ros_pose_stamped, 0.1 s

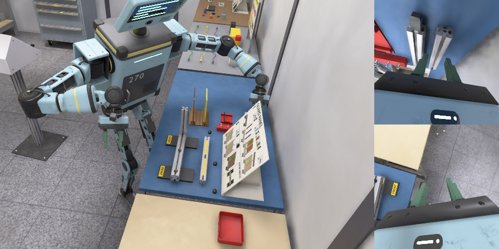R 407 -386 229, 33 -34 -88, -36 -91 21, 48. L 543 502 52, 32 -39 -86, 77 64 0, 41. Base. Camera 1202 -784 1043, -54 56 -63, 68 73 6
right_pose: {position: {x: 0.4069, y: -0.3862, z: 0.2289}, orientation: {x: 0.957, y: -0.161, z: 0.197, w: 0.143}}
right_gripper: {position: 0.0476}
left_pose: {position: {x: 0.5425, y: 0.5017, z: 0.0519}, orientation: {x: 0.409, y: 0.875, z: -0.111, w: 0.235}}
left_gripper: {position: 0.0411}
base: {forward: 0.0000, left: 0.0000, turn_left: 0.000}

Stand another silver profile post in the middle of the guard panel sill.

right_pose: {position: {x: 0.4070, y: -0.3862, z: 0.2289}, orientation: {x: 0.956, y: -0.161, z: 0.197, w: 0.142}}
left_pose: {position: {x: 0.5429, y: 0.5017, z: 0.0317}, orientation: {x: 0.412, y: 0.874, z: -0.113, w: 0.232}}
base: {forward: 0.0001, left: 0.0001, turn_left: 0.000}
